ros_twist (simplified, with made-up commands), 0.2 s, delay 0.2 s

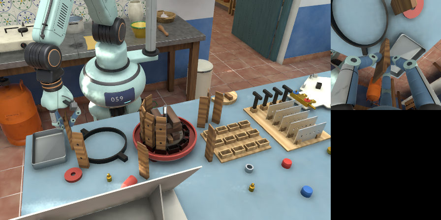R 364 -247 118, 0 2 -100, 2 -100 -2, 6, tips 0 -17 145, 3 6 144, -7 6 143. Base. Camera 1129 -180 687, -75 29 -59, 36 93 1

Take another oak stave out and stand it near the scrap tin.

twist: {linear: {x: -0.003, y: 0.002, z: -0.024}, angular: {x: -0.02, y: 0.02, z: 0.01}}
gripper: {position: 0.033}
thumb: {thumb_x: 0.000, thumb_y: 0.000, thumb_z: 0.000}
index: {index_x: 0.000, index_y: 0.000, index_z: 0.000}
middle: {middle_x: 0.000, middle_y: 0.000, middle_z: 0.000}
cmd_vel: {linear: {x: 0.000, y: 0.000}, angular: {z: 0.00}}
